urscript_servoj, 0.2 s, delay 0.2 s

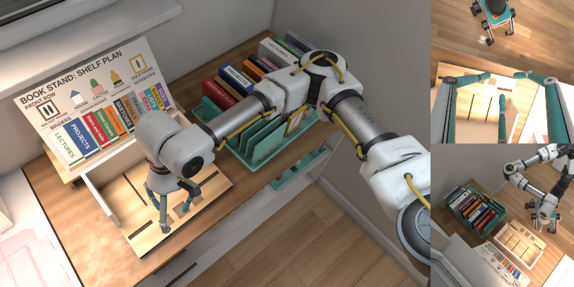R joints 58 69 -61 123 87 -85 15, 474 -288 221, 0 20 -98, 82 56 12, 61, tips 0 -38 199, 32 19 199, -32 18 199. Torso joints 460. Base. Camera 318 -43 1007, 8 -51 -85, -99 -16 0
servoj([1.0045, 1.2065, -1.0622, 2.1405, 1.5129, -1.4920, 0.2694])
rq_move(165)
set_thumb([0.000, -0.038, 0.199])
set_index([0.032, 0.019, 0.199])
set_middle([-0.032, 0.018, 0.199])
set_torso([0.460])
set_base([0.000, 0.000, 0.0000])

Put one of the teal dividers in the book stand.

servoj([0.8522, 1.5769, -1.0619, 2.2735, 1.5269, -1.1955, 0.4072])
rq_move(159)
set_thumb([0.000, -0.040, 0.200])
set_index([0.034, 0.020, 0.200])
set_middle([-0.034, 0.019, 0.200])
